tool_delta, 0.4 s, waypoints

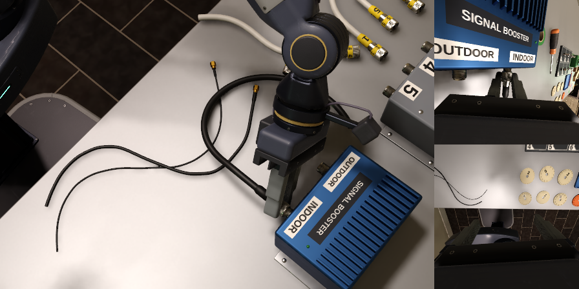R -390 477 106, 0 100 0, -58 0 -81, 110. L 17 736 215, -22 73 -64, -51 -65 -56, 19. Camera 780, -8 92 38, 100 9 0

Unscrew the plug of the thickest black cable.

R500500500500500500500 L497499500480499494481
